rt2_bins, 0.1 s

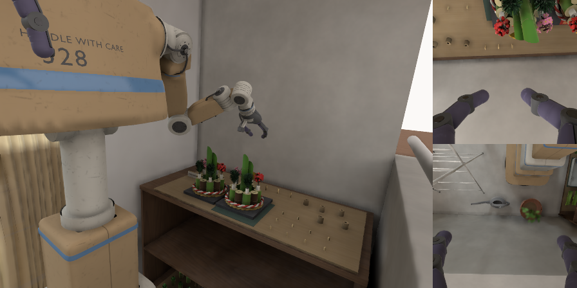R 324 -249 594, 0 0 -100, 0 100 0, 126, tips 0 -74 146, 0 74 147. L 164 636 378, -2 69 -72, -100 -2 0, 39, tips 0 28 146, 0 -27 147. Base. Camera 592 -269 560, -56 80 -23, 81 58 5

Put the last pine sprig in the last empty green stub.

1 128 128 128 128 128 128 0 128 128 128 128 128 128 128 128 128 128 128 128 176 128 128 128 128 128 128 128 128 128
